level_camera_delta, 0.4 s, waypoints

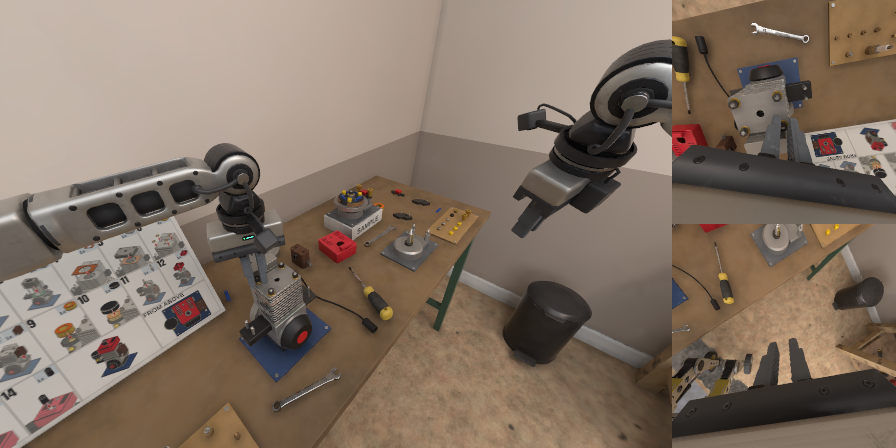R 300 223 332, 6 95 29, 87 -20 46, 15. L -145 342 337, 0 100 -1, -91 0 -42, 10. Base. Camera 540, 0 55 83, 100 0 0

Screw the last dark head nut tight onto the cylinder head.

R500500500 L497500500500575499490 B500500500
